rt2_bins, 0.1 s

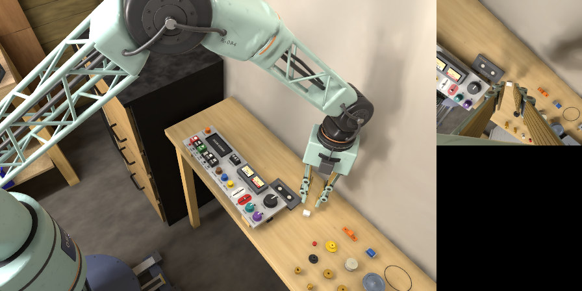R 825 -357 89, -10 -7 -99, 57 -82 -1, 26. Base. Camera 331 -625 947, 33 54 -78, 84 -55 -2

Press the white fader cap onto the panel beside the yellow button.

0 128 128 128 128 128 128 217 128 128 128
